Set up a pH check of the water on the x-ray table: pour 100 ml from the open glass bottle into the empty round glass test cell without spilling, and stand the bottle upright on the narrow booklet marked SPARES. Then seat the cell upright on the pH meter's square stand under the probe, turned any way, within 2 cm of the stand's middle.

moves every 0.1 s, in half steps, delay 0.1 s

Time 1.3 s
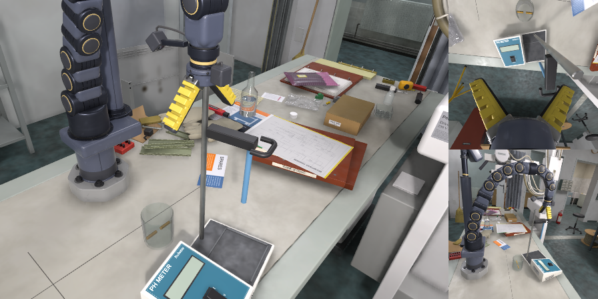C535 R493566366500600501566499575088e458506397

hold
R507496504
R517492510
R537486521
R557480534
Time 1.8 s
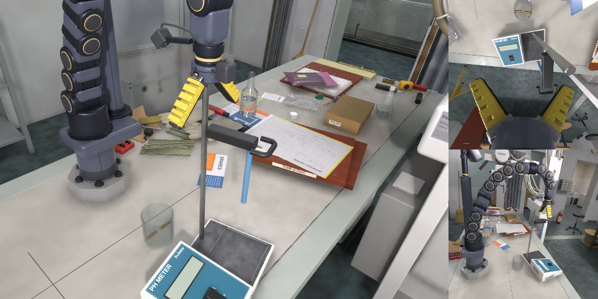C535 R497564368500600500566499575088e461506398

R569478548
R576478561500498500500
R568488575500496500500
R557502587499494502500
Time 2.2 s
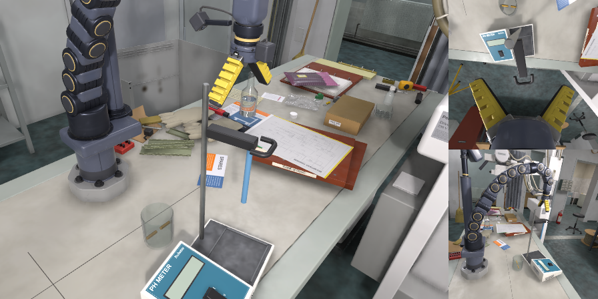C535 R513560381500600500565500576088e472508405

R538518595499492502500
R522530600499490502500
R508536599499488502500
R501538599498488503500
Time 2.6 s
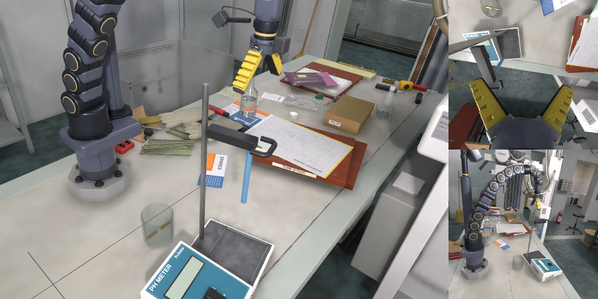C535 R518566403498600499559502581088e475509420

R500538598498490503500
R499542600500488504500
R500542598499488502500
R500542598498488503500
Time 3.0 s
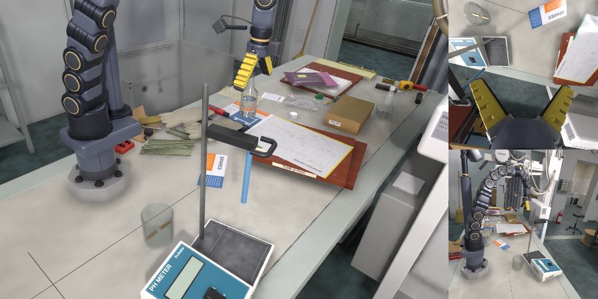C535 R518575425495600497552505585088e476511436

R500542598498488503500
R500540598499488502500
R500540598499488502500
R500542598500490504500
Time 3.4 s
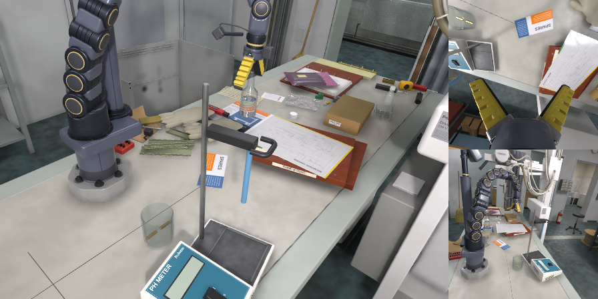C535 R518584447494600495544507590088e477516451

R498544598500490504500
R498544598499488502500
R499542600497488501500
R499542600498488499500
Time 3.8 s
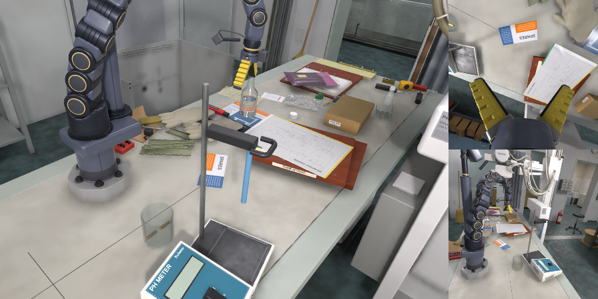C535 R518594468492599493536510593088e479524465

R498544598499488497500
R499544596499488497500
R500546598500488496500
R497548595499488493500
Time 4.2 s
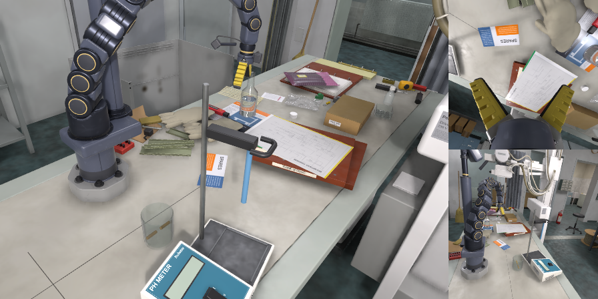C535 R518604490494599491527510596088e481534477

R498546598500488491500
R496548597500488488500
R497548595500488484500
R498550593501486482500
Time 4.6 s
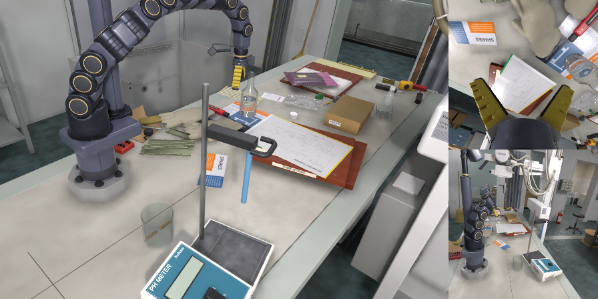C535 R517614511504599489519510598088e482546487

R496554592501486478500
R497556590502486471500
R497552583503488467500
R496548571501488466500
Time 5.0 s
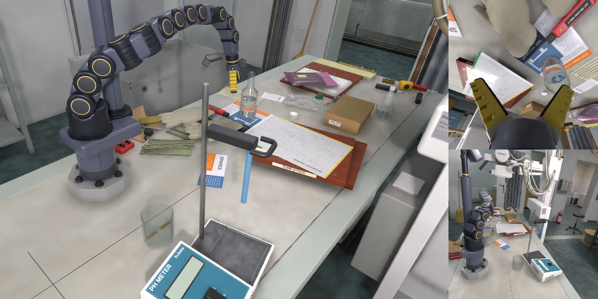C535 R516626531524597491511506599088e479560498

R496546560502488464500
R496540548503490463500
R496536539504492461500
R497534533503492463500
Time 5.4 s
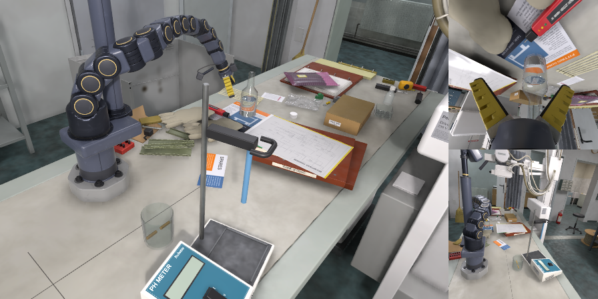C535 R515635543550586495504503600088e470569507

R496530528504492465500
R496526523504494468500
R495520520503494474500e476530518
R497514514502496485500e482518515
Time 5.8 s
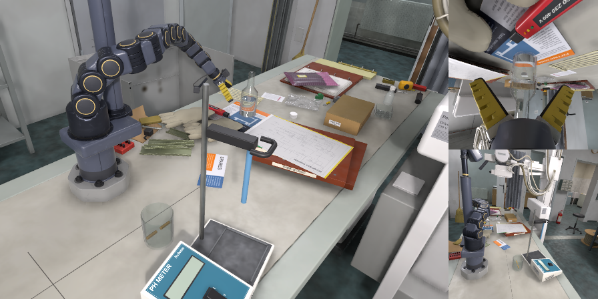C535 R514641548569572500500500600088e464577512

R499508506500498491500e491510508
hold
hold
hold
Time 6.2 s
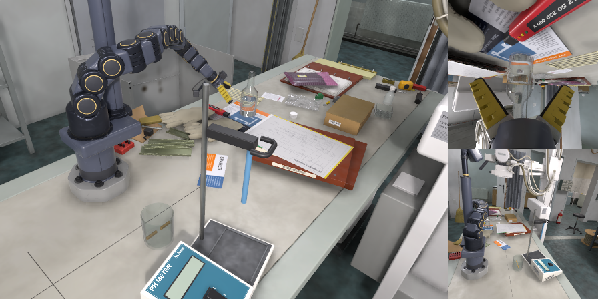C535 R514642549572569501499500600088e463579513

R507502499
R515506497
R525510496
R537512496
R549514495
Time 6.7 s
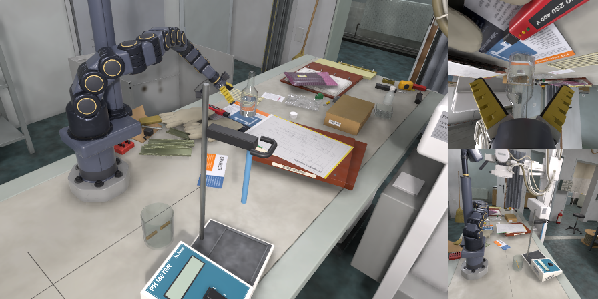C535 R518644549572569501499500600088e467581512

R550514496
R548512497
R541508500
R531506499
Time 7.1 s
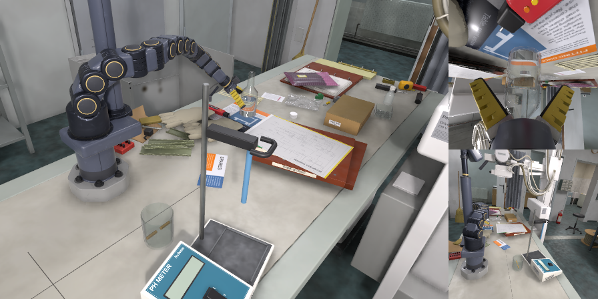C535 R529647548572570501499500600088e475587511

R521502500
hold
R502500501
R500500500500500500460
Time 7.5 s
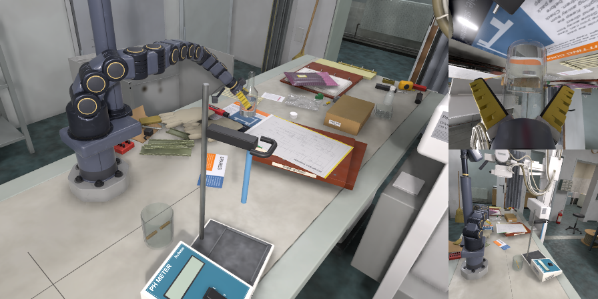C535 R532647548572570501499500600088e476588511

R500500500500500500460
R500500500500500500460
R501500498500500500460
R501500498500500500490
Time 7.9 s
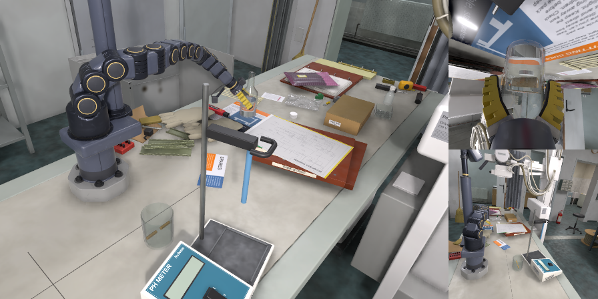C535 R532647548572570501499500600063e476588511

R500500500500500500490
R500500500500500500490
hold
hold
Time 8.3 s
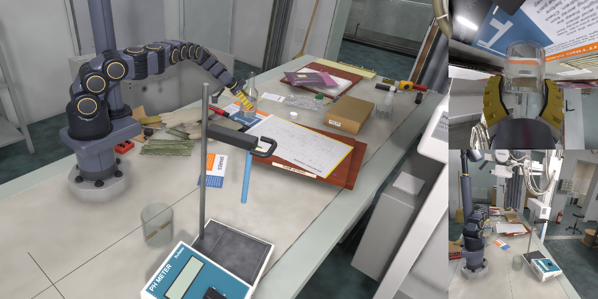C535 R532647548572570501499500600062e476588511

R500488500
R501472498
R502450497500502500500
R502436485498504503500
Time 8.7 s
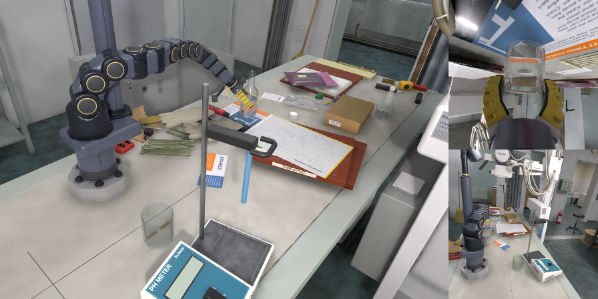C535 R533644547572570501499500600062e476583510

R507438456493508508500e497422494
R513450425488516514500e505422487
R515468408486520517500e514438480
R516486399485522519500e523454476
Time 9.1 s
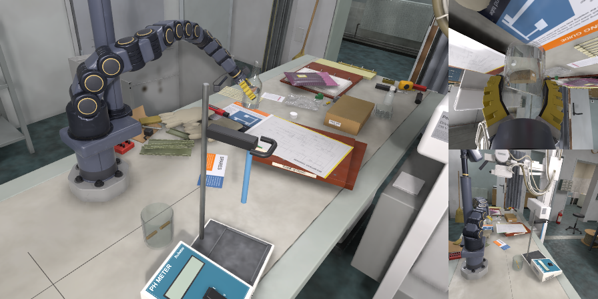C535 R534632535566575490507507600061e477567507

R515494396484522521500
R514494393484522521500
R517492392484524521500
R513494392484524521500
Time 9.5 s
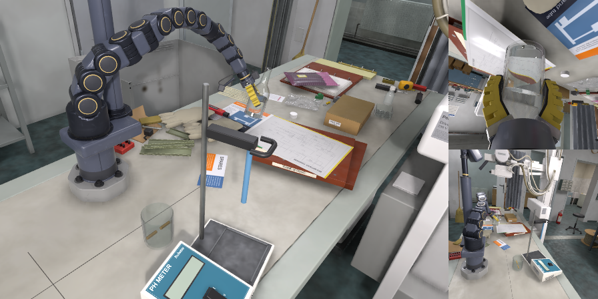C535 R537631512550582471521520595061e484561500

R505494393484524521500
R496494392484524521500
R484496394484526521500
R474498400484526521500
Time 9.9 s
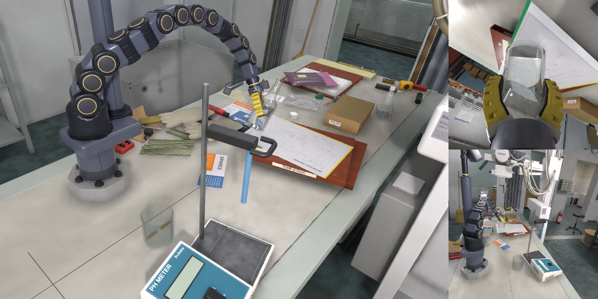C535 R537630488529584454534536587061e491558491

R463498403484526521500
R453500405484526521500
R443504410484526521500
R438504415484528521500
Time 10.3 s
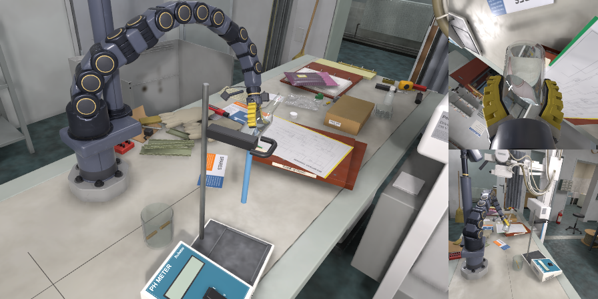C535 R528630467506580441543552574061e494556484

R430504417484528521500
R428504420485526519500
R426506424487526518500
R423506429487526518500
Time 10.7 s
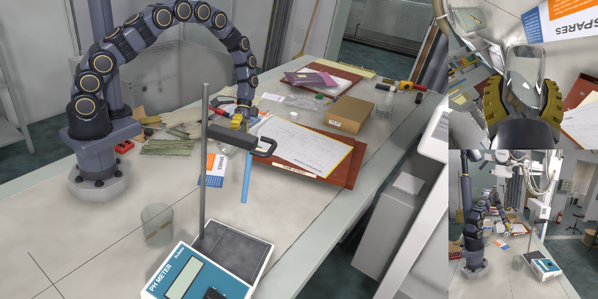C535 R512632449481572433547566558061e496556476

R419506431486526517500e512510459
R417506432486526517500e513512457
R413508435486524517500e510518458
R415508436487524515500e508522457
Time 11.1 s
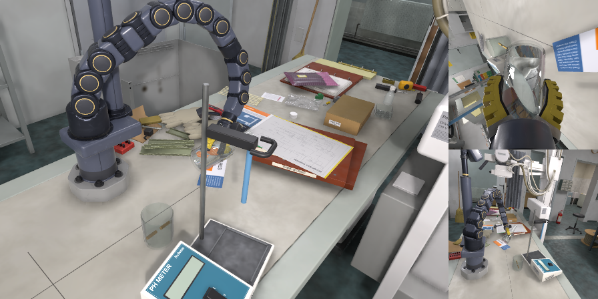C535 R494634434459562433548577542061e498559467

R411508438487524518500e509526455
R410506440487524518500
R409508442487524515500
R411508443488524514500
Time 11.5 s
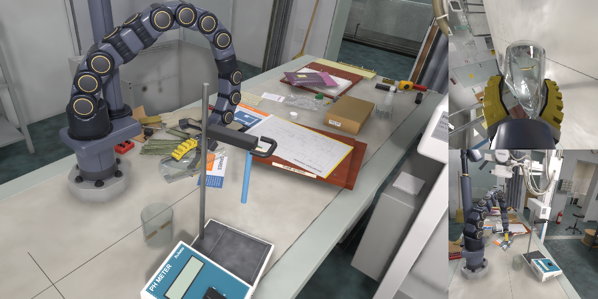C535 R475636421440549437543586526061e500565457

R408508443488524516500
R407508445488524516500
R406508447488522514500
R409508449488522514500
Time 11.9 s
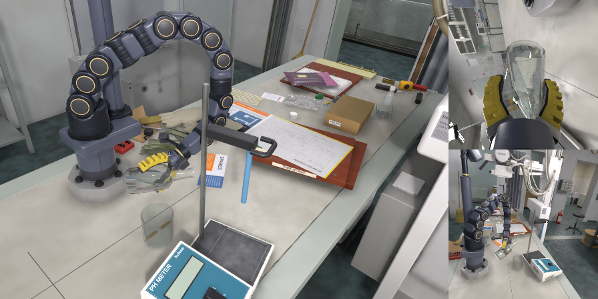C535 R455638409425537445537592511061e501575444

R421506453490518513500e498550430
R434504463492514509500
R453502473493510508500
R470500483497508505500
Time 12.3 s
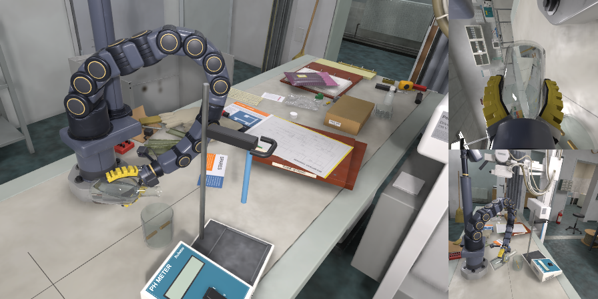C535 R438640400416527454530595501061e500584431

R486500492
hold
hold
hold
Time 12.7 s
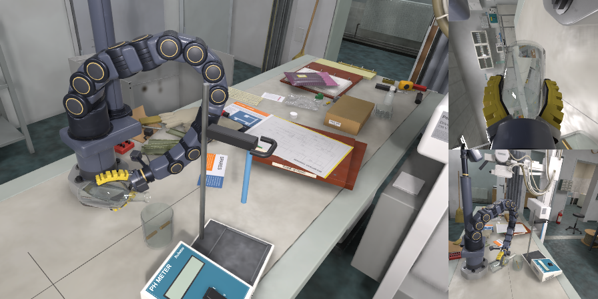C535 R436640398414525456528596499061e500585429

hold
hold
hold
hold
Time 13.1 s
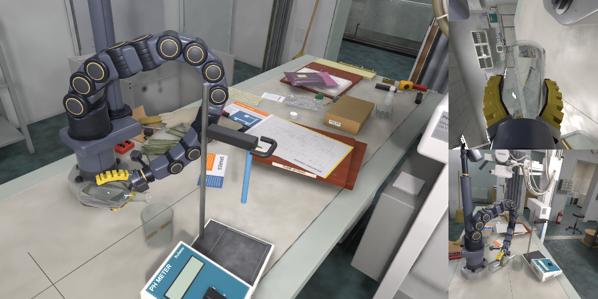C535 R436640398414525455528596499061e500585429

hold
hold
hold
hold
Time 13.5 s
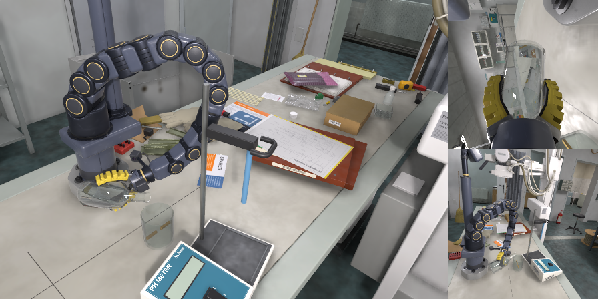C535 R436640398414525455528596499061e500585429

hold
R501498498502500505500
R503496495503500511500
R503496495504500514500
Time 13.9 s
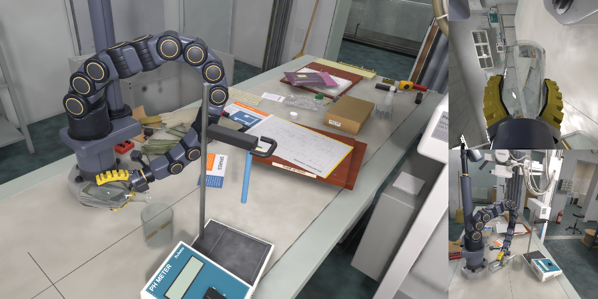C535 R436640398413523456526597500061e500586428

R503496495505500516500
R502494497505500516500
R501490498505500516500
R503488499506500515500
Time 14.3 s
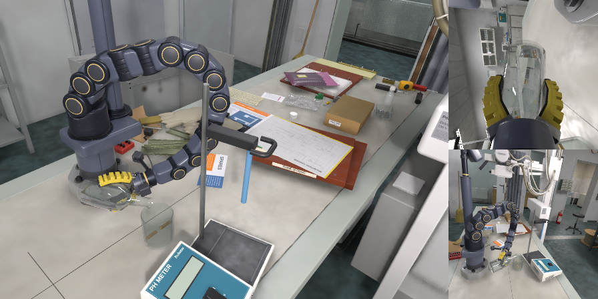C535 R437639397411514456514599503061e501589426

R502488501506500510500
R500492500503500506500
hold
R500498500499500502500
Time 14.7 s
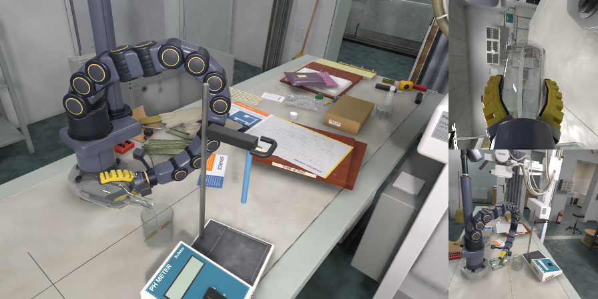C535 R437637397410509457507600507061e502589425

R500496500
R500496500502500501500
hold
R500498500
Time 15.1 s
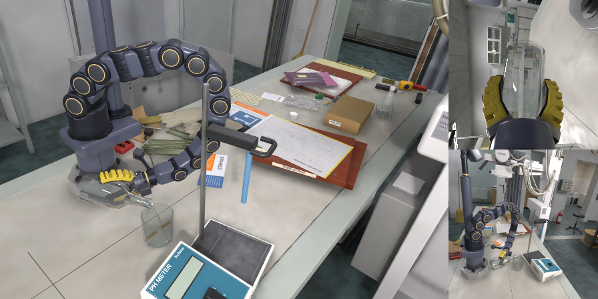C535 R437637397410509457506600507061e502589425

R500498500499500502500
R500496500
hold
R500498500502500501500
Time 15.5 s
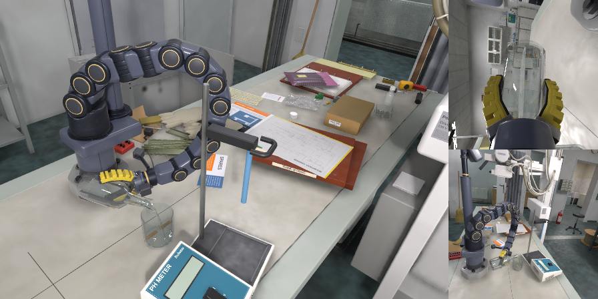C535 R437637397410508457505600507061e502589425

R500498500501500503500
hold
R500496500
R500496500502500501500
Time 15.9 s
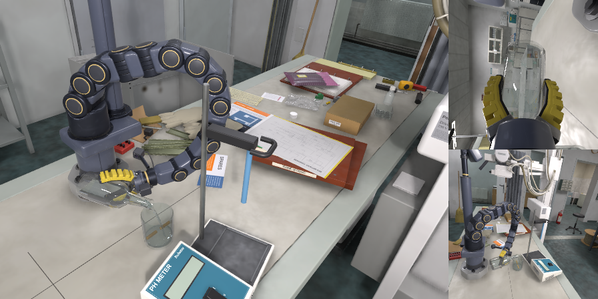C535 R437636397410507457504600507061e502589425

hold
R502498501501500503500
R502496501
R500496500
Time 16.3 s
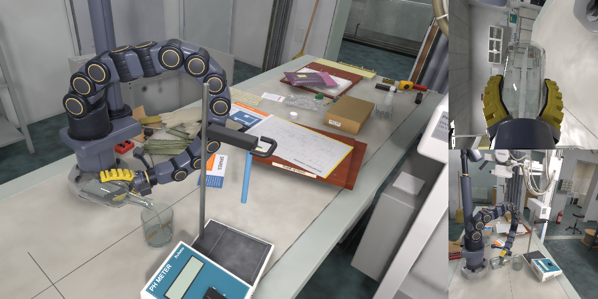C535 R437636397410506457503600508061e502589425

hold
R500496500501500503500
hold
hold
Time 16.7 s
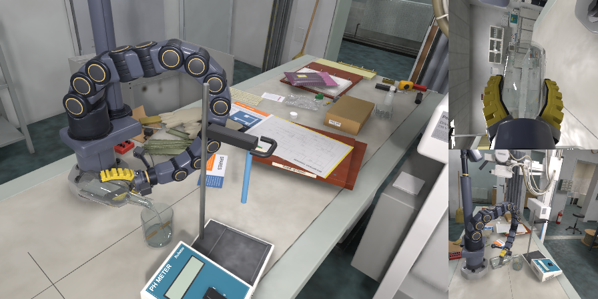C535 R437636397410505457502600509061e502589425

hold
R501496498499500502500
R501496498501500503500
R500496500
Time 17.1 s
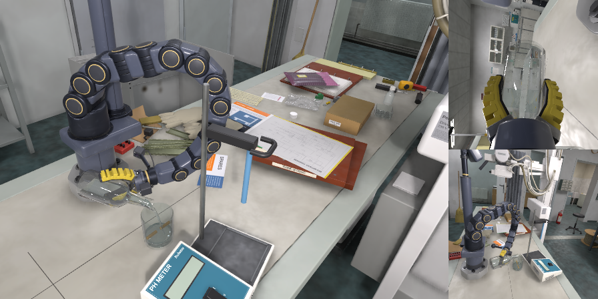C535 R437635397410504457501600509061e502590424

hold
hold
R500498500501500503500
R500496500
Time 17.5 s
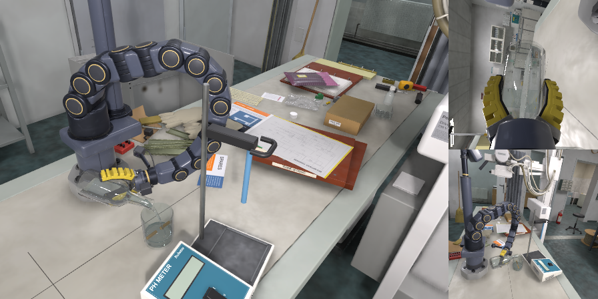C535 R437635397410504457500600509061e502590424

hold
hold
R500498500501500503500
R500496500
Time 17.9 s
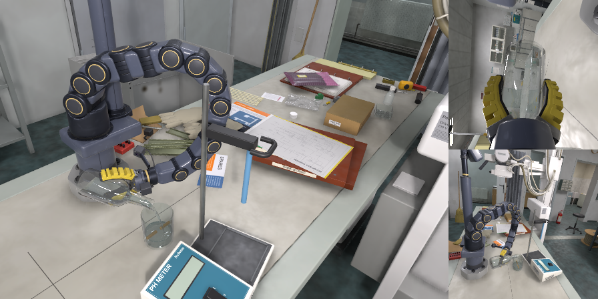C535 R437635397410503457499600510061e502590424

hold
hold
R500496500501500503500
hold
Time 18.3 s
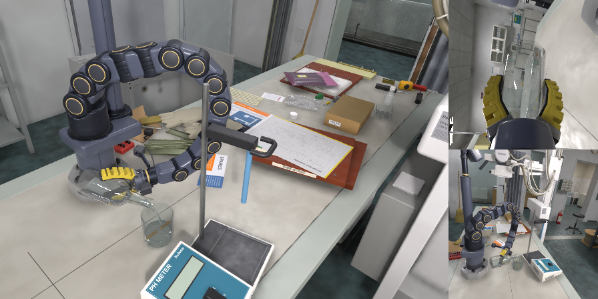C535 R437634397410502457498599510061e502590424

hold
R500506500498500492500
R500516500494500485500
R497522501493500480500
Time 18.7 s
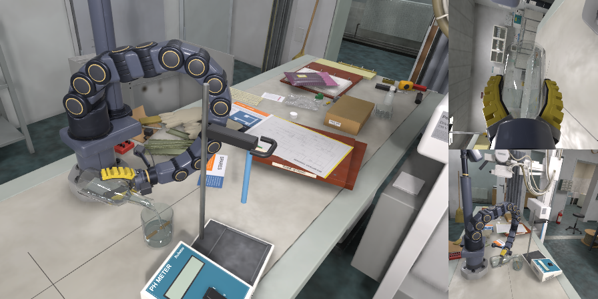C535 R437635397410505457501600509061e502589425

R497524501492500477500
R499516502492500477500
R497508501492500482500
R497504501495500488500
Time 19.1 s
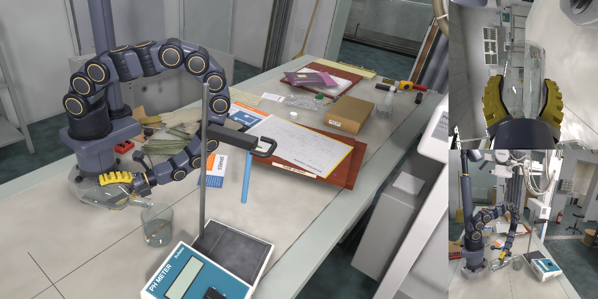C535 R437640397412516456517599503061e501588427

R497498501498500495500
hold
hold
hold
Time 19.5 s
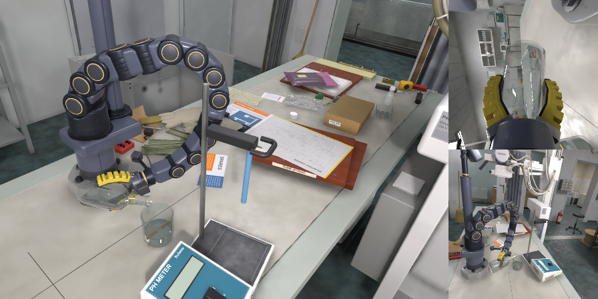C535 R436640397412519456521598501061e500587427

hold
hold
hold
hold
